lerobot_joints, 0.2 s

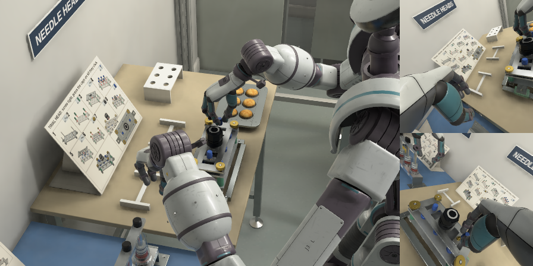R joints 25 40 -19 137 37 -90 23, 508 -176 173, 2 -1 -100, 92 38 1, 7, tips 21 43 153, 34 67 154, 9 73 154. L joints 39 47 -25 124 54 -82 13, 588 203 204, 0 0 -100, -84 54 0, 38, tips 21 -29 153, 34 -87 154, 9 -87 154. Torso joints 554. Base. Camera 92 1259 1349, 25 -73 -64, -95 -30 -3
{"right_j1.pos": 24.9, "right_j2.pos": 40.4, "right_j3.pos": -19.2, "right_j4.pos": 136.6, "right_j5.pos": 37.1, "right_j6.pos": -89.8, "right_j7.pos": 22.7, "right_grip.pos": 6, "right_thumb_x.pos": 21.0, "right_thumb_y.pos": 42.6, "right_thumb_z.pos": 153.1, "right_index_x.pos": 33.5, "right_index_y.pos": 67.3, "right_index_z.pos": 154.4, "right_middle_x.pos": 9.2, "right_middle_y.pos": 72.9, "right_middle_z.pos": 154.3, "left_j1.pos": 39.1, "left_j2.pos": 47.4, "left_j3.pos": -25.4, "left_j4.pos": 123.7, "left_j5.pos": 53.8, "left_j6.pos": -81.6, "left_j7.pos": 13.1, "left_grip.pos": 32, "left_thumb_x.pos": 21.3, "left_thumb_y.pos": -28.7, "left_thumb_z.pos": 153.1, "left_index_x.pos": 33.9, "left_index_y.pos": -87.4, "left_index_z.pos": 154.3, "left_middle_x.pos": 9.3, "left_middle_y.pos": -87.2, "left_middle_z.pos": 154.1, "t1.pos": 553.5, "forward.pos": 0.0, "left.pos": 0.0, "turn_left.pos": 0.0}

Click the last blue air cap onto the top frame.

{"right_j1.pos": 24.9, "right_j2.pos": 40.2, "right_j3.pos": -19.5, "right_j4.pos": 136.4, "right_j5.pos": 36.8, "right_j6.pos": -89.7, "right_j7.pos": 22.7, "right_grip.pos": 0, "right_thumb_x.pos": 20.7, "right_thumb_y.pos": 51.3, "right_thumb_z.pos": 150.8, "right_index_x.pos": 32.7, "right_index_y.pos": 64.1, "right_index_z.pos": 153.3, "right_middle_x.pos": 8.9, "right_middle_y.pos": 67.9, "right_middle_z.pos": 152.2, "left_j1.pos": 39.1, "left_j2.pos": 47.4, "left_j3.pos": -25.4, "left_j4.pos": 123.7, "left_j5.pos": 53.8, "left_j6.pos": -81.6, "left_j7.pos": 13.1, "left_grip.pos": 32, "left_thumb_x.pos": 21.2, "left_thumb_y.pos": -28.8, "left_thumb_z.pos": 153.1, "left_index_x.pos": 33.2, "left_index_y.pos": -87.8, "left_index_z.pos": 154.3, "left_middle_x.pos": 9.4, "left_middle_y.pos": -87.1, "left_middle_z.pos": 154.1, "t1.pos": 553.5, "forward.pos": 0.0, "left.pos": 0.0, "turn_left.pos": 0.0}
